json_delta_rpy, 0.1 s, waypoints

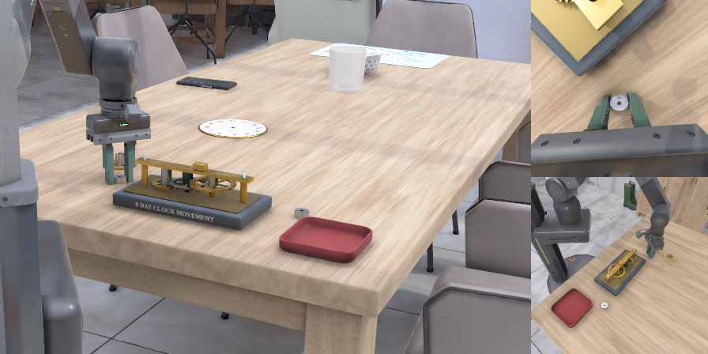R 504 -262 772, 0 0 -100, -25 97 0, 28. Base. Camera -1093 -39 1301, 90 -29 -31, -29 -95 4

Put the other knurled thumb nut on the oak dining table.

{"arm": {"position": {"x": 0.0, "y": -0.4, "z": -0.3}, "rotation": {"roll": 0.0, "pitch": -0.1, "yaw": 0.3}, "grip": 0.32}, "base": {"forward": 0.0, "left": 0.1, "turn_left": 0.0}}
